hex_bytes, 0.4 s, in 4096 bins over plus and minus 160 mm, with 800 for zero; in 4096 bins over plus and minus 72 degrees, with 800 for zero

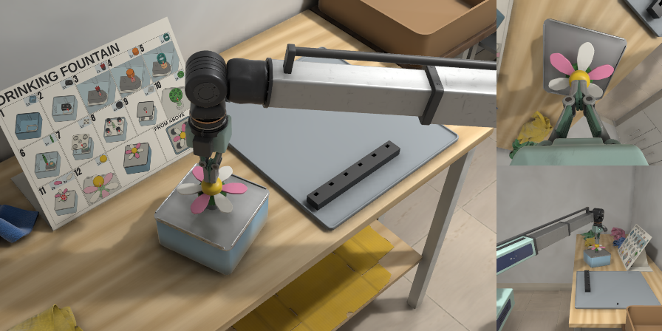R -66 934 870, 0 100 0, 97 0 -24, 0. Base. Camera 1109, 0 72 69, 100 0 0

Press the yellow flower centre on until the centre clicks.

A0C8F751D800800800969800800800
